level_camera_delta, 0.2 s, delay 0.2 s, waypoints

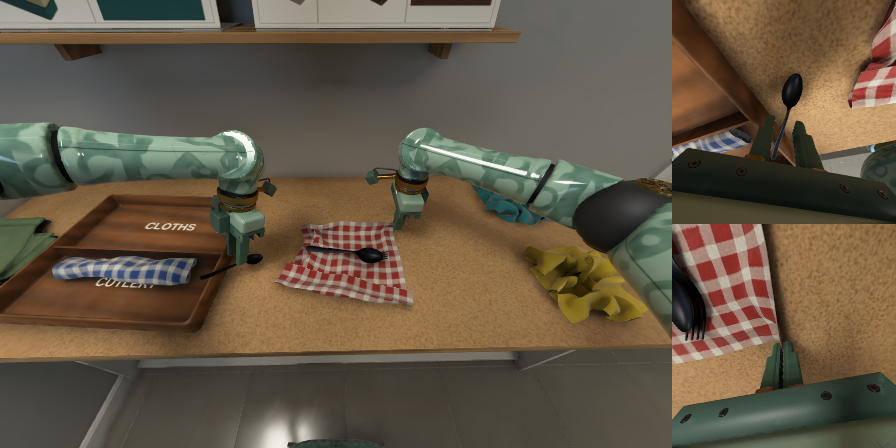R 162 423 412, -1 100 1, 1 -1 100, 2. L -212 390 289, -23 94 -25, 74 0 -67, 25. Base. Head 0 46. Camera 1267, 0 72 70, 100 0 0

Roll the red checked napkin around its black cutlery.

R500500500500500501501 L499506499500500499497 B500500500 E501497
